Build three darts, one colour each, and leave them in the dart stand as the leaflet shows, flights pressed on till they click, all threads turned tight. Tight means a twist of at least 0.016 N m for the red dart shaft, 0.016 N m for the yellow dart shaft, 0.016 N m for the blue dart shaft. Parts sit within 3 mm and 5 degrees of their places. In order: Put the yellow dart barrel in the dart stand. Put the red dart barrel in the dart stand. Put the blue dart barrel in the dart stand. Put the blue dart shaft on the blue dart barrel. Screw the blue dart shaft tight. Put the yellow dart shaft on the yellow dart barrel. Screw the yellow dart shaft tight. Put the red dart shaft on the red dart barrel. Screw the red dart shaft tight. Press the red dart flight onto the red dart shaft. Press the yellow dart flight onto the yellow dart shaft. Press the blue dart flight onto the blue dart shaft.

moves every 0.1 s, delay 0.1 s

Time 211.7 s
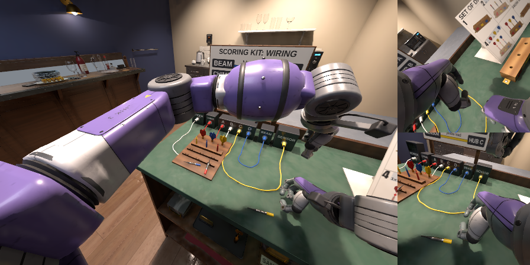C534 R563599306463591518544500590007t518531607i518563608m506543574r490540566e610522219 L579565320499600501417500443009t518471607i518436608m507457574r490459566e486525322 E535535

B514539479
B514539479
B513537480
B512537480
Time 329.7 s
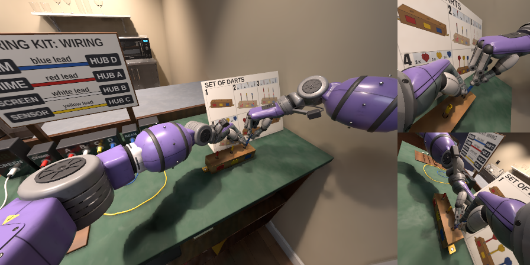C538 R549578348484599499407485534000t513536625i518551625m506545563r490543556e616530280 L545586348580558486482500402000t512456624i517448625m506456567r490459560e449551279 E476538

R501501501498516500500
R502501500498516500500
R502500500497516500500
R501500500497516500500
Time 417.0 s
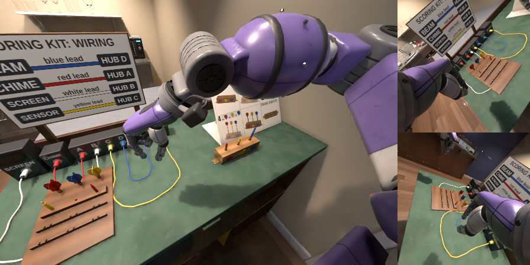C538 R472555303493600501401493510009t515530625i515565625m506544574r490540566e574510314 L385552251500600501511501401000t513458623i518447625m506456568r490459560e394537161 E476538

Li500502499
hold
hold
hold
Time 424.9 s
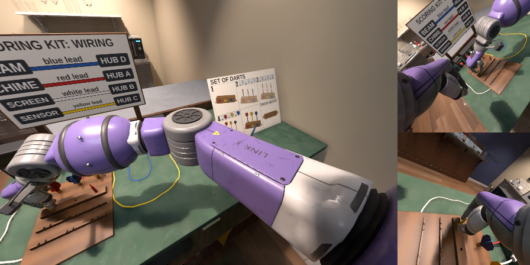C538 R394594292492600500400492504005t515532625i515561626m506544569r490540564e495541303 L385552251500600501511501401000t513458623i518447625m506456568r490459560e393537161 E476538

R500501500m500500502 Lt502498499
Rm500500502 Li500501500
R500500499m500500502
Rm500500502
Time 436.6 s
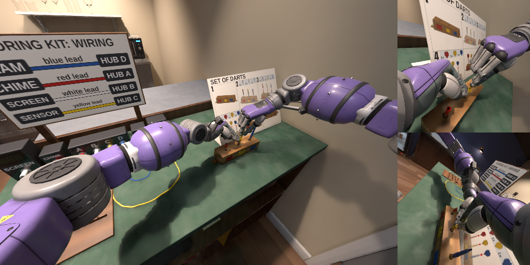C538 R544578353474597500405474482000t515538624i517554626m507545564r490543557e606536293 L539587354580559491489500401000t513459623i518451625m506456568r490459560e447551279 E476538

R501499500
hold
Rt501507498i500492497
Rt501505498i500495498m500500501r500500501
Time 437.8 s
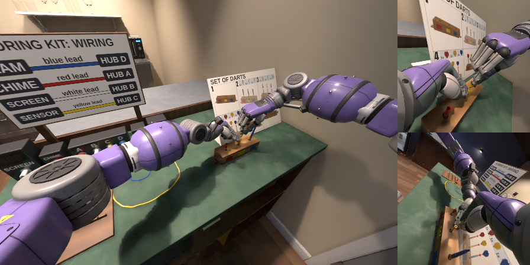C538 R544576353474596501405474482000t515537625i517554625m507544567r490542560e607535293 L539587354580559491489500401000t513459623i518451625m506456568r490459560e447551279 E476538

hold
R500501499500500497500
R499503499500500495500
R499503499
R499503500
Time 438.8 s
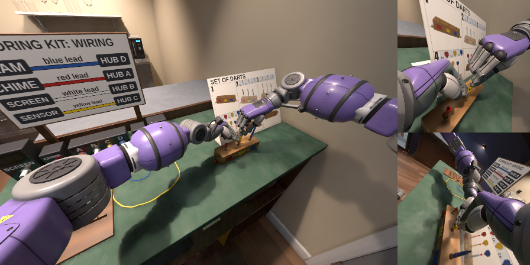C538 R543578352478598500404479482000t515537625i517554625m507544567r490542560e606535293 L539587354580559491489500401000t513459623i518451625m506456568r490459560e447551279 E476538

R501501500i500496499m500500501r500499501
hold
R502501500
hold
R501501499
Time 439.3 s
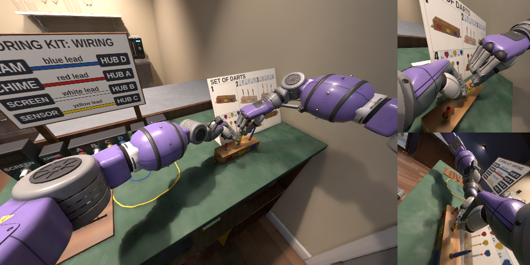C538 R544578352478598500404479482000t515538625i516555626m507544568r490541560e606535293 L539587354580559491489500401000t513459623i518451625m506456568r490459560e447551279 E476538

R500501499
R499501499
hold
R500501501t501506498i501494498
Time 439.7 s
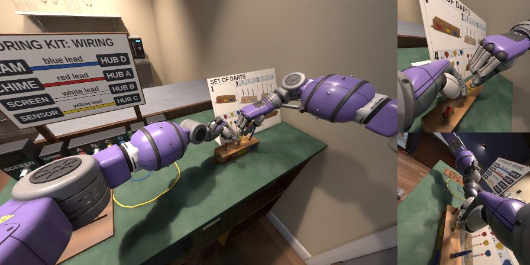C538 R543578352478598500404478482000t515538625i516555626m507544568r490541560e606535293 L539587354580559491489500401000t513459623i518451625m506456568r490459560e447551279 E476538

Rt501507498i501493498m500500499r500501499
Rt501508497i501492497m500500498
Ri501491497m500500497r500501498
R501501500t502509497r500501497
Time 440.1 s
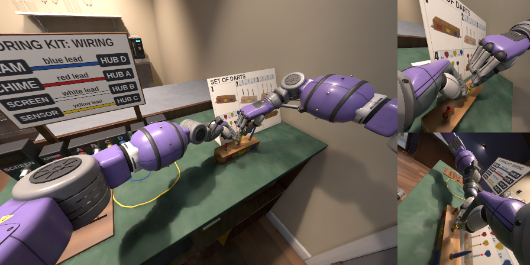C538 R543578352478598500404478482000t515538625i516555626m507544567r490542560e606535293 L539587354580559491489500401000t513459623i518451625m506456568r490459560e447551279 E476538

Rt501508498i501492498m500501498
Rt501507498i501493498r500500499
Rt501508497i501492497
Rt501509497i501491497
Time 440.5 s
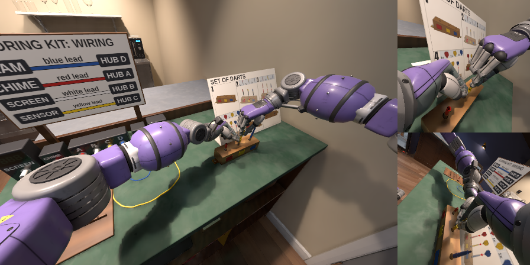C538 R543578352478598500404478482000t515538625i516554626m507545564r490543557e606535293 L539587354580559491489500401000t513459623i518451625m506456568r490459560e447551279 E476538

R501500500m500500499r500500499
R501498500t501507498i501494498
Rt501506498i501495498m500500501r500500501
Rt501505499m500499502r500499502
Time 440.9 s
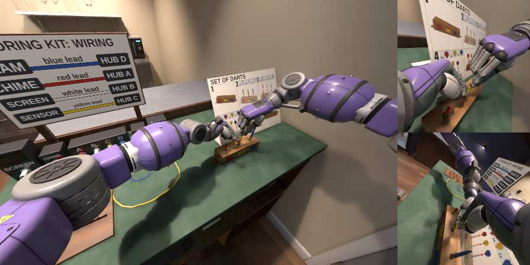C538 R544578352478598500404479482000t515538624i516554626m507545564r490543556e606535293 L539587354580559491489500401000t513459623i518451625m506456568r490459560e447551279 E476538

Rm500499503r500499503
hold
Rm500500502
hold
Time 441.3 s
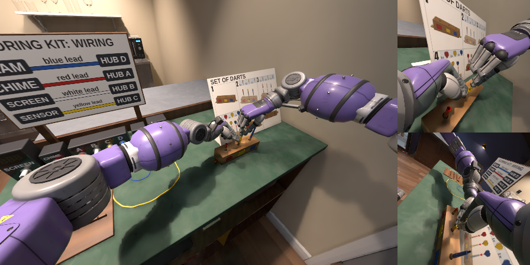C538 R544577352478598500404479482000t515537625i516555626m507544567r490542559e606535293 L539587354580559491489500401000t513459623i518451625m506456568r490459560e447551279 E476538

R501502500
R501503500
hold
hold
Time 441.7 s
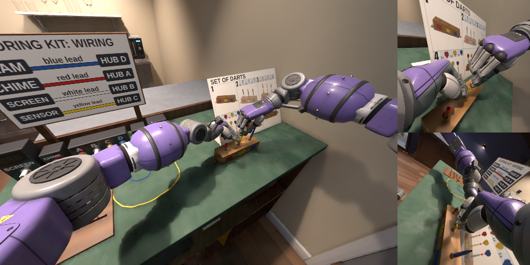C538 R544578352478598500404479482000t515537625i516555626m507544568r490542559e606535293 L539587354580559491489500401000t513459623i518451625m506456568r490459560e447551279 E476538

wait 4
R502499500
hold
hold
Rr500500501
Rt501506498i501493498
R501500500t501507497i501491497m500500499r500500499
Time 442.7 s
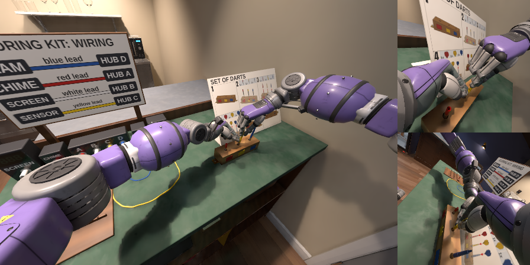C538 R544578352478598500404479482000t515538625i516556626m507544568r490542560e606535293 L539587354580559491489500401000t513459623i518451625m506456568r490459560e447551279 E476538

R501501501i502490497m500500498r500501498
R500502501t501508497i502489496m500500497r500501497
R501503500m500500497
Rr500501498
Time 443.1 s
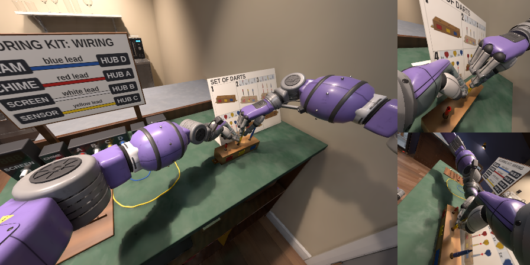C538 R544578352478598500404478482000t516539624i517555626m507544565r490542558e606536293 L539587354580559491489500401000t513459623i518451625m506456568r490459560e447551279 E476538

R502503500m500501498
R501503500
R501502500
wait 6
R501500500
R501499500
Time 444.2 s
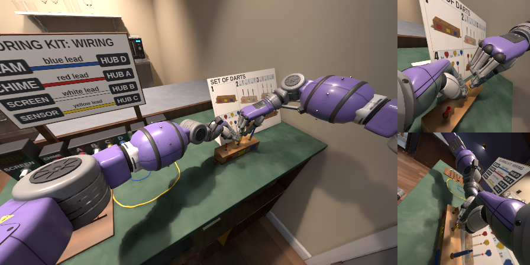C538 R544579352478598501404478482000t515539624i516555626m507545563r490543556e606536293 L539587354580559491489500401000t513459623i518451625m506456568r490459560e447551279 E476538

hold
Rt500505499i501492498
Rt500503499i501494498m500499502r500499502
Rm500499503
Rt500504499m500499504r500499503
R502499500r500499502
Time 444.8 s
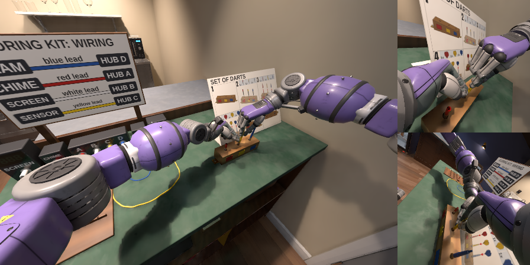C538 R544578352478598500404478482000t515538624i517555626m507544565r490542558e606536293 L539587354580559491489500401000t513459623i518451625m506456568r490459560e447551279 E476538

R502498500
hold
hold
R501501500t501505498i501491497
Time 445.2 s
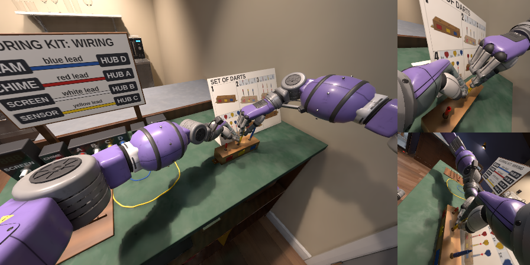C538 R544578352478598500404479482000t515538624i517556626m507544567r490541560e606535293 L539587354581559491489500401000t513459623i518451625m506456568r490459560e447551279 E476538

R501502500t501506498m500500499r500500499
Ri501493498
Rt501505499i501495499
Rr500500501
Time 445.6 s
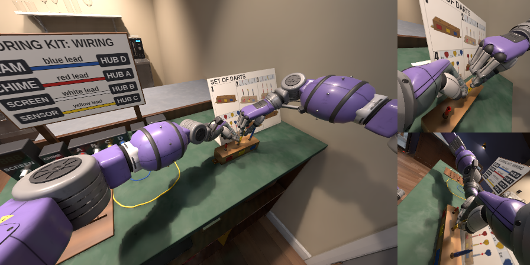C538 R544578352478598500404478482000t515538624i516555626m507544567r490541559e606536293 L539587354580559491489500401000t513459623i518451625m506456568r490459560e447551279 E476538

Rm500500501
Rt500503499i500496498
Rt500501500i500499500r500500499
Rt500499500i500501500m500500499
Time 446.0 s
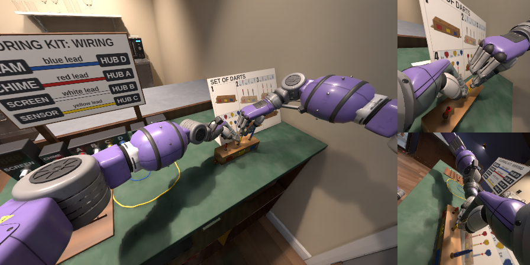C538 R544578352478598500404478482000t515537624i516555626m507544567r490542560e606536293 L539587354580559491489500401000t513459623i518451625m506456568r490459560e447551279 E476538

Rt500499500i500501500
Rt500498500i500502500
Rt500497500i500503500
Rt500495500i499506500m500500501r500500501
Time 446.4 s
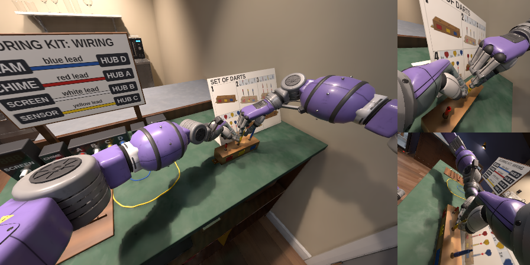C538 R544579352478598500404479482000t515536625i516557626m507544566r490541559e606536293 L539587354580559491489500401000t513459623i518451625m506456568r490459560e447551279 E476538

Rt500497500m500500502r500499504
Ri499503500r500499505
Rm500500502r500499505
Ri500499499m499500502
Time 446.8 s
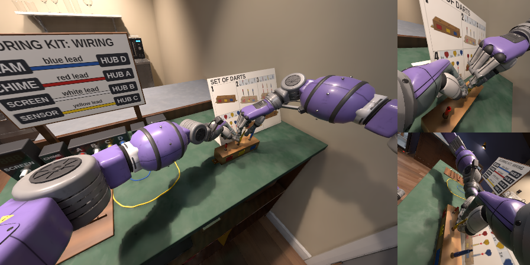C538 R544579352478598500404479482006t515532625i515562626m507544568r490540563e606536293 L539587354580559491489500401000t513459623i518451625m506456568r490459560e447551279 E476538

Rr500500502
R500500500500500499500m500500502
R499499501500500498500m500500502r500500501
R498498501500500497500m500500502
R499498501m500500502
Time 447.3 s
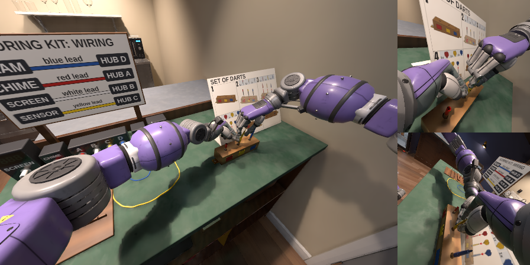C538 R543578352480598500404480482005t515532625i516561625m506544571r490540566e606536294 L539587354580559491489500401000t513459623i518451625m506456568r490459560e447551279 E476538

Rm500500502
Rm500500502
hold
Rt500504500i500498500
Rt500506500i500496500
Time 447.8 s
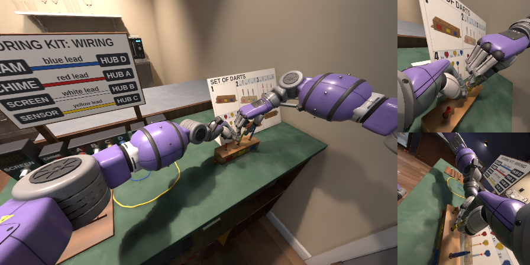C538 R543578353481598500403482482005t515532625i516561625m506544574r490540566e606536294 L539587354580559491489500401000t513459623i518451625m506456568r490459560e447551279 E476538

Rt500506500
Rt500506500i500496500
Rt500505500i500496501
Rt500501499i500498500
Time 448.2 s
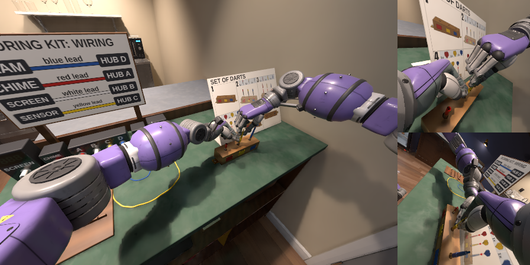C538 R543578353481598500403482482000t515538625i516557626m506544574r490540566e606536294 L539587354580559491489500401000t513459623i518451625m506456568r490459560e447551279 E476538

Rt501505498i501495498r500500499
Rt501509496i502491495m500500497r500500497
Rt501512496i501495496
Rt501514496i501491496m500500497r500500497
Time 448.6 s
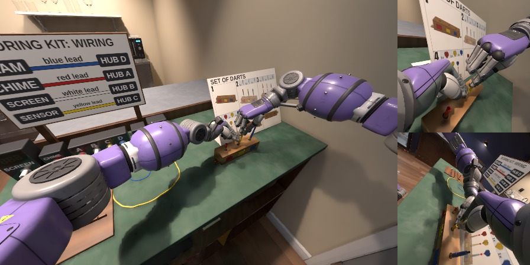C538 R543578353481598500403482482000t515539624i516555626m506544572r490540564e606535294 L539587354580559491489500401000t513459623i518451625m506456568r490459560e447551279 E476538

Rt501512497m500500497r500500497
Ri502489497m500500497
Rm500500497r500500497
hold
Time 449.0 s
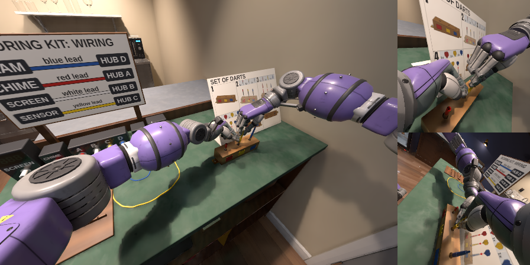C538 R543578353481598500403482482000t514540625i516556626m506544569r490540561e606535294 L539587354580559491489500401000t513459623i518451625m506456568r490459560e447551279 E476538

Rt502511497m500500497r500501497
hold
hold
Rm500500497r500501499
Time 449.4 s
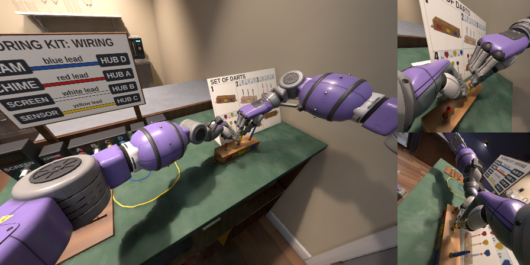C538 R543578353481598500403482482000t514540625i516556626m506544566r490541557e606535294 L539587354580559491489500401000t513459623i518451625m506456568r490459560e447551279 E476538

hold
hold
Rt503511496m500501499r500501499
hold
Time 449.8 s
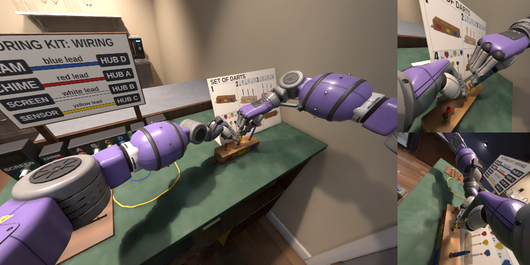C538 R543578353481598500403482482000t514540625i516556626m507544563r490542557e606535294 L539587354580559491489500401000t513459623i518451625m506456568r490459560e447551279 E476538

hold
Rt501504499i501496499m500499501r500499501
Rt499496500i501504500m500499503r500499503
Rt498496500
